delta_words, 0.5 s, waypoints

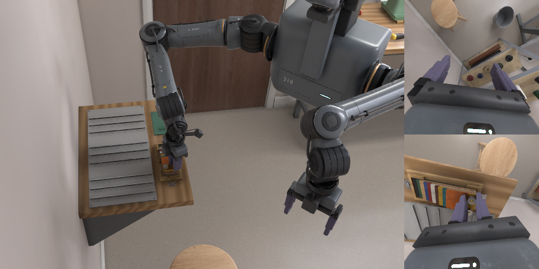R -39 1271 1103, 0 100 0, 53 0 -85, 23. L 299 919 640, 0 100 0, 83 0 -56, 94. Base. Camera 1331, 3 71 70, 100 -5 0

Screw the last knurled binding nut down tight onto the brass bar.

R right 10 up 47 away 3 open 40 L right 0 B500500500
